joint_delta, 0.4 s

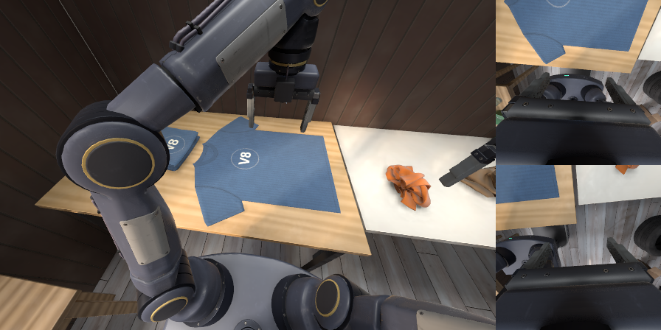R joints 21 -8 4 74 -19 107 -24, 293 -423 383, 0 0 -100, 0 -100 0, 110. L joints -49 30 -2 50 -14 115 43, 377 -13 423, 0 0 -100, 0 -100 0, 110. Torso joints 447. Base. Head 8 50. Camera 48 10 656, 64 9 -77, 14 -99 0

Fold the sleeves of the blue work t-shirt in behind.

R491515508506500487489460 L526476502537493483444460 E499500
